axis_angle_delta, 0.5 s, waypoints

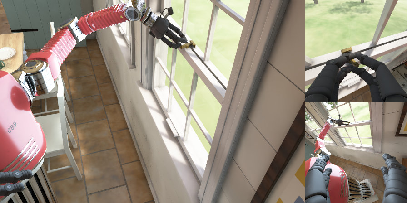R 312 -98 1656, 9 86 -51, 91 -28 -30, 126, tips 18 -74 147, 18 74 147, -18 74 147, -18 -74 147. L 367 709 1510, 76 31 -58, 37 -93 0, 0, tips 18 5 147, 18 -7 147, -18 -13 149, -18 -4 141. Camera 699 -256 2065, -32 68 -66, 89 45 3

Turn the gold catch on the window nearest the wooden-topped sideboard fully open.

right position: 0.2 -0.1 -0.1; rotation: 0.42 0.91 0.04 0.1
left position: 3.6 0.4 0.3; rotation: 0.01 -0.05 1.00 8.1; thumb: 0.0 -0.4 -0.2; index: 0.0 0.6 -0.3; middle: 0.0 1.1 -0.4; ring: 0.0 0.7 0.3
